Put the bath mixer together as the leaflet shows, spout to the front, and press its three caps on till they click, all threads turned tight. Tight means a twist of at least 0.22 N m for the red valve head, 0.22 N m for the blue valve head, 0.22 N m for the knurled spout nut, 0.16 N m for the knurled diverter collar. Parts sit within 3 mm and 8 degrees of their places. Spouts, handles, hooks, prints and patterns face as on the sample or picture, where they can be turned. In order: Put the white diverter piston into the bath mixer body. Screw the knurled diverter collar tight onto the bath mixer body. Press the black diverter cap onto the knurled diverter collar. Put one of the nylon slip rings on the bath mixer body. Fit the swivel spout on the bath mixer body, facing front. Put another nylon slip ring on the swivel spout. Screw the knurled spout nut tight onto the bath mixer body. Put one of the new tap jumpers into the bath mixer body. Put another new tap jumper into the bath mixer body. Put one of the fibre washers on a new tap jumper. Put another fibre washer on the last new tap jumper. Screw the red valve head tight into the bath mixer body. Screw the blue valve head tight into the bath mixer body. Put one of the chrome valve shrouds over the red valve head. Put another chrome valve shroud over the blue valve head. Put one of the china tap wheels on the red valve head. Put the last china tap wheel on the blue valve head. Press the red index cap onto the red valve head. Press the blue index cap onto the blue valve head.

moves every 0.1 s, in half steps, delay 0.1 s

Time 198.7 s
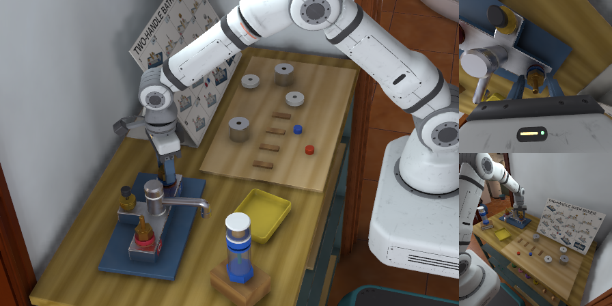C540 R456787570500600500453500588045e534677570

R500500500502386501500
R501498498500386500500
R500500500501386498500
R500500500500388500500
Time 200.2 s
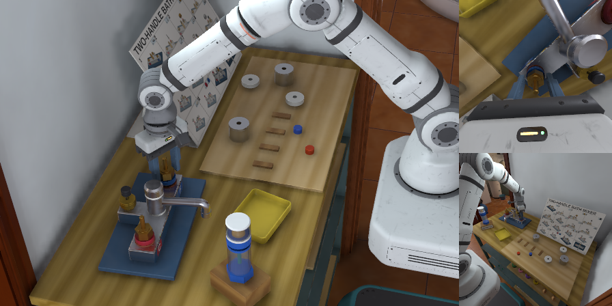C540 R456787570500600500425500433045e534677570

hold
hold
hold
hold
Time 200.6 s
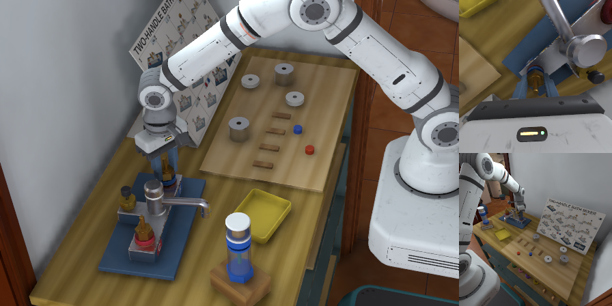C540 R456787570500600500426500433032e534677570

R502500501500508500500
R502500501500544500500
R502500501500586500500
R502500501500608500500
R502500501500614500500
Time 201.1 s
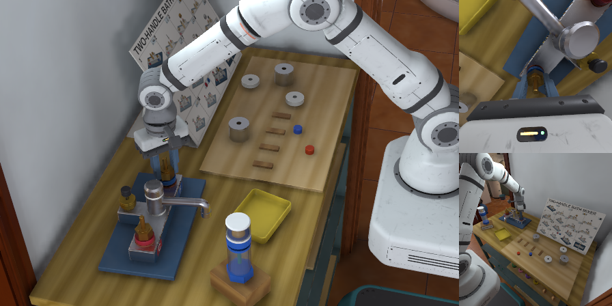C540 R456787570500600500409500458032e534677570

R502500501500614500500
R502500501500614500500
R502500501500614500500
R502500501500614500500
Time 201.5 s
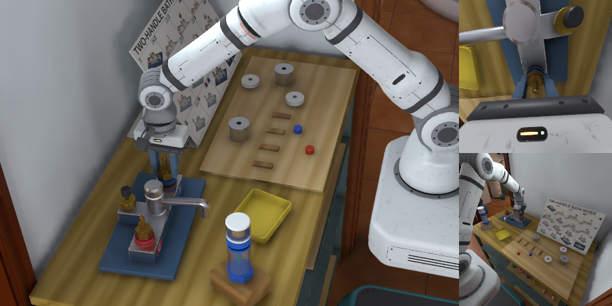C540 R456787570500600500407501537032e534677570

R502500501500612500500
R502500501500612500500
R502500501500614500500
R502500501500614500500
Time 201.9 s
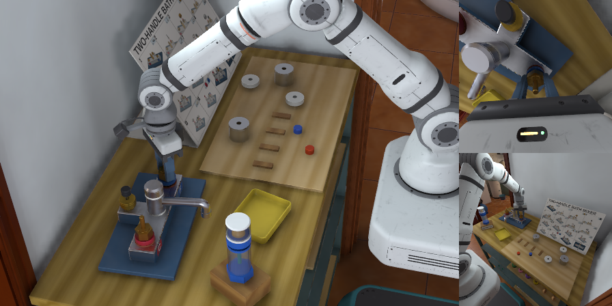C540 R456787570500600500462500592032e534677570

R502500501500614500500
R502500501500614500500
R502500501500614500500
R502500501500614500500
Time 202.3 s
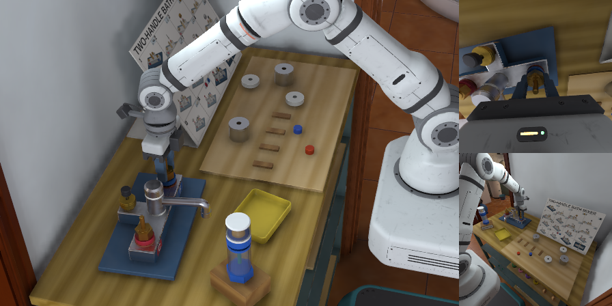C540 R456787570501600500540500591032e534677570

R502500501500614500500
R502500501500612500500
R502500501500612500500
R502500501500614500500
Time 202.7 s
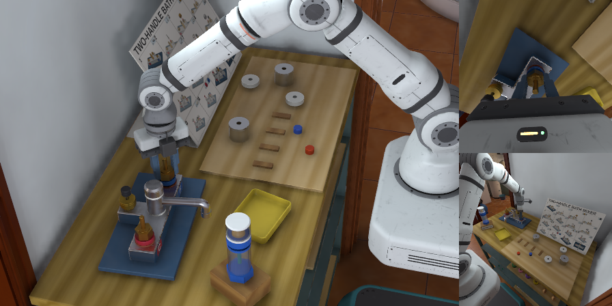C540 R456787570501600500594500534032e533677570

R502500501500614500500
R502500501500614500500
R502500501500614500500
R502500501500614500500
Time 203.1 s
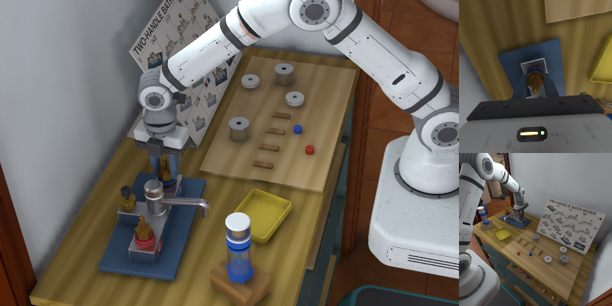C540 R456787570501600500590499456032e533677570

R502500501500614500500
R502500501500606500500
R502500501500568500500
R502500501500528500500
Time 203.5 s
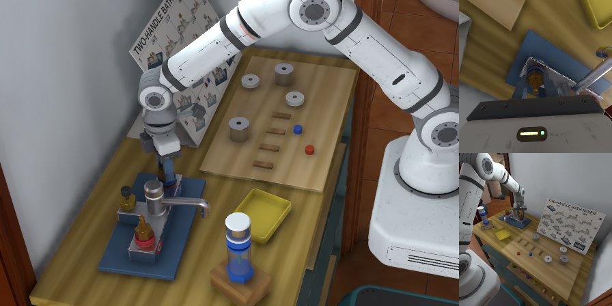C540 R456787570500600500532499405032e533677570

hold
hold
R502500501500498500513
hold
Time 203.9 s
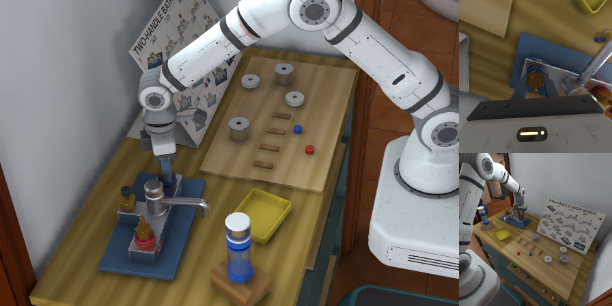C540 R456787570500600500520500402032e533677570

hold
hold
R500498500502492501500
R500498500502458501500
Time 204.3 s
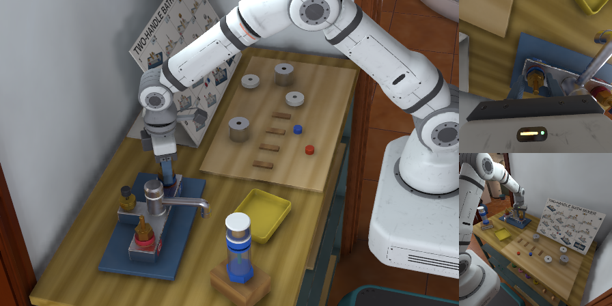C540 R456787570501600500521500402045e533677570

R501500498500420500500
R501500498500398500500
R500500500500392500500
R500498500500392500500
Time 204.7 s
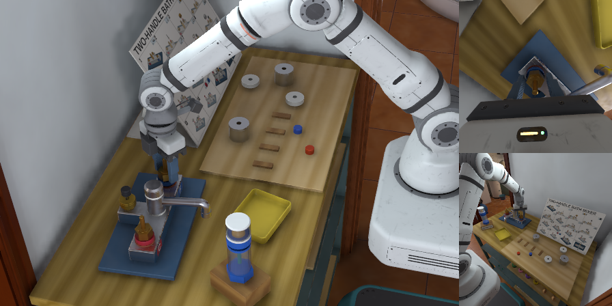C540 R456787570500600500570500428045e534677570

R500500500500394500500
R500500500500394500500
R500500500501392498500
R500500500501392498500
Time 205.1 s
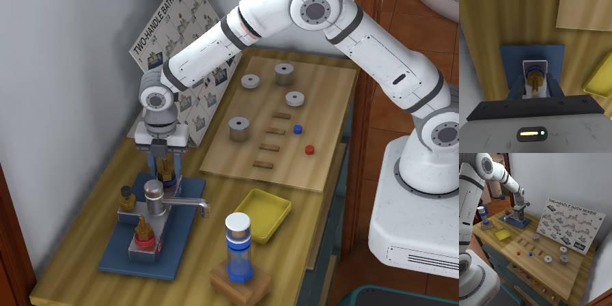C540 R456787570500600500600500496045e534677570

R500500500500392500500
R500498500500394500500
R500498500500394500500
R500500500500394500500
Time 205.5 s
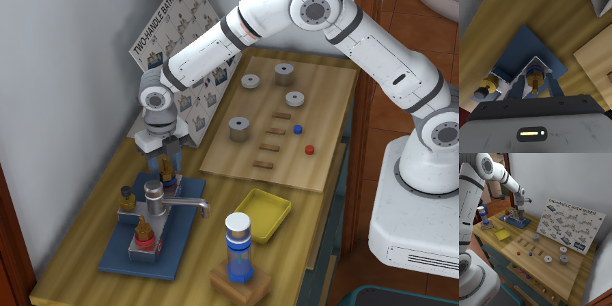C540 R456787570500600500575500566045e534677570

R500500500500392500500
R502500501500392500500
R500500500500392500500
R500500500502394501500
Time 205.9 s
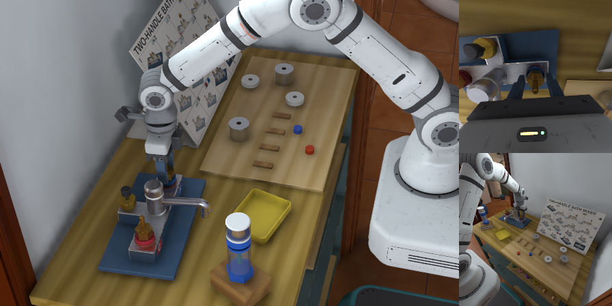C540 R456787570500600499508501600045e534677570

R500500500502394501500
R501498498500394500500
R500500500501392498500
R500500500501392498500
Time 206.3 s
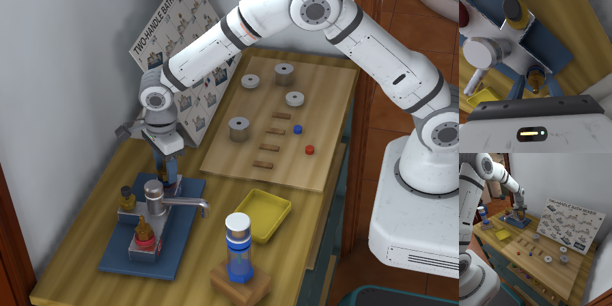C540 R456787570500600499438500578045e534677570

R500500500500400500475
R500498500500436500500
R502498501500474500500
hold
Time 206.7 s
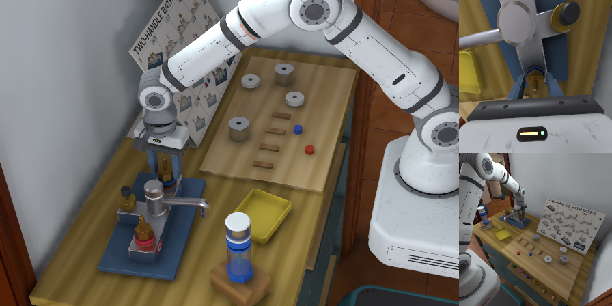C540 R456787570501600500405501532039e533678570

hold
hold
R502500501500508500500
R502500501500542500500
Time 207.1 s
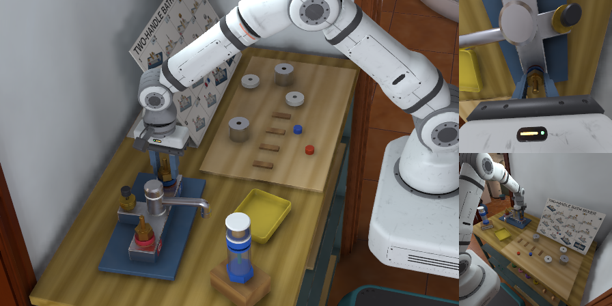C540 R456787570500600500405501531032e533677570

R502500501500582500500
R502500501500604500500
R502500501500608500500
R502500501500608500500
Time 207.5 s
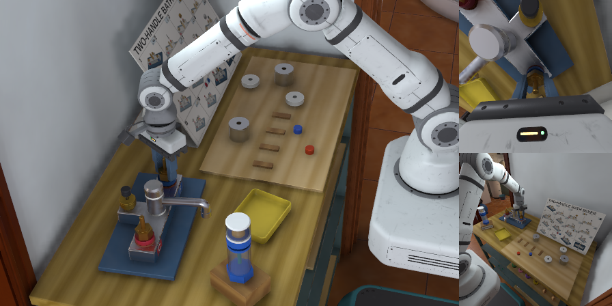C540 R456787570500600500437501577032e533677570

R502500501500608500500
R502500501500608500500
R502500501500608500500
R502500501500608500500
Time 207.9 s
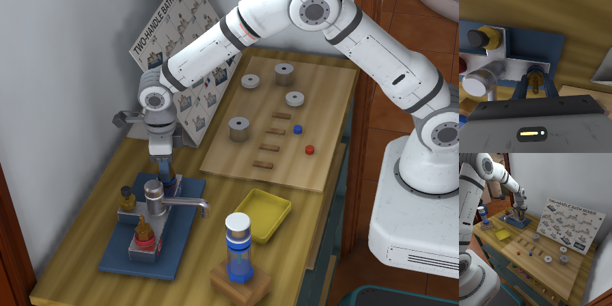C540 R456787570500600500508500600032e533677570

R502500501500606500500
R502500501500606500500
R502500501500608500500
R502500501500608500500
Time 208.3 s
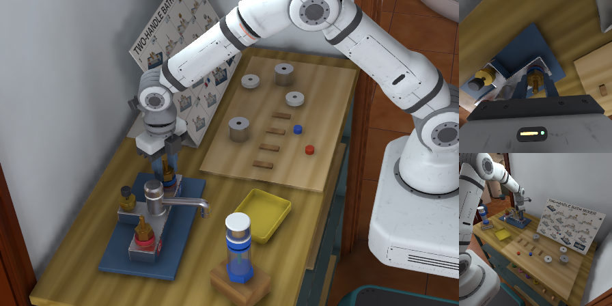C540 R456787570500600500574500567032e533677570

R502500501500608500500
R502500501500606500500
R502500501500606500500
R502500501500608500500
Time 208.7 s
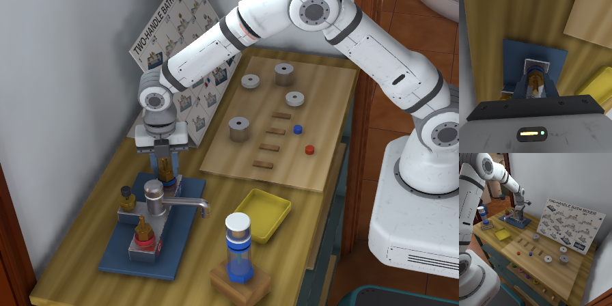C540 R456787570501600500600499497032e533678570

R502500501500608500500
R502500501500608500500
R502500501500606500500
R502500501500606500500
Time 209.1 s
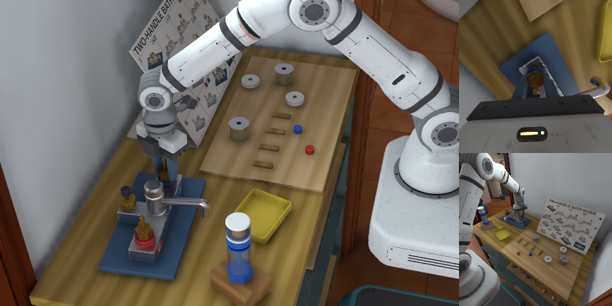C540 R456787570501600500570499429032e533678570

R502500501500600500500
R502500501500566500500
hold
hold
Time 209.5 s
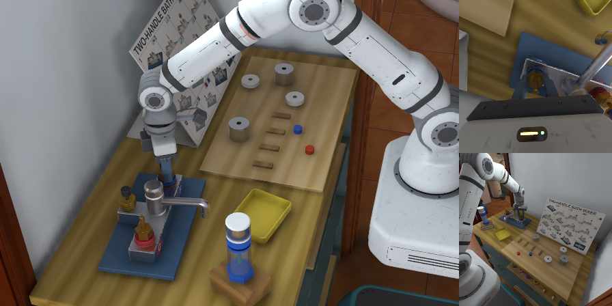C540 R456787570501600500521500402032e533678570

R502500501500500500500
hold
hold
R502500501500500500513
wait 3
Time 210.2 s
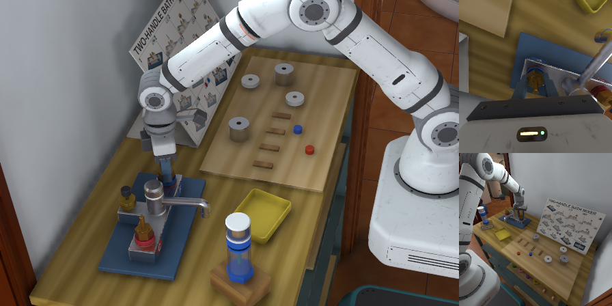C540 R456787570501600500520500402032e533678570

hold
hold
R500498500500492500500
R500498500500456500500
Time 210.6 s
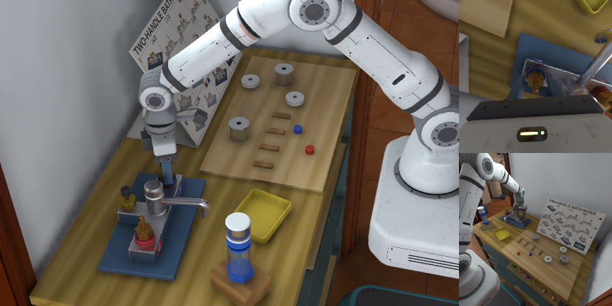C540 R456788570501600500520500402045e533678570

R500500500500418500500
R501500498500398500500
R501500498500394500500
R500498500500392500500
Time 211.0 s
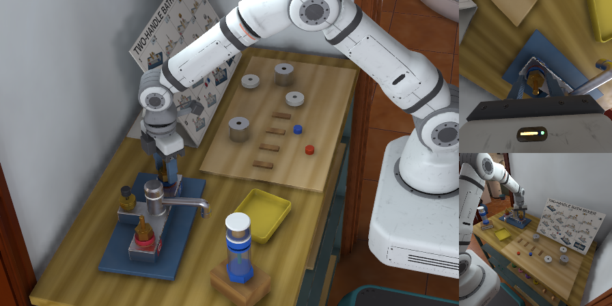C540 R456787570501600500563499422045e533678570

R500500500500392500500
R500500500500394500500
R500500500500394500500
R500498500500392500500
